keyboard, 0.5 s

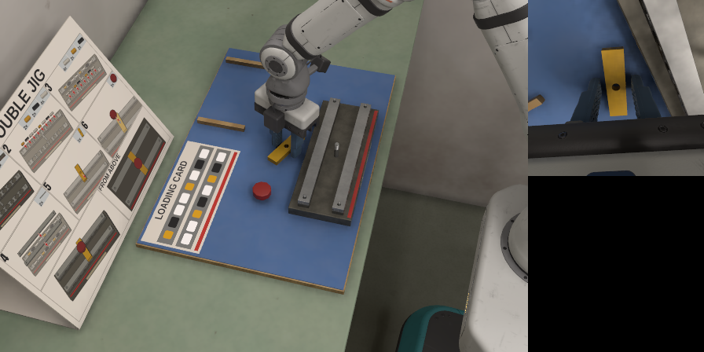R 12 965 862, -1 100 1, 77 1 -64, 34. Camera 991, -2 77 63, 100 3 0

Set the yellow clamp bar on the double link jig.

> x34
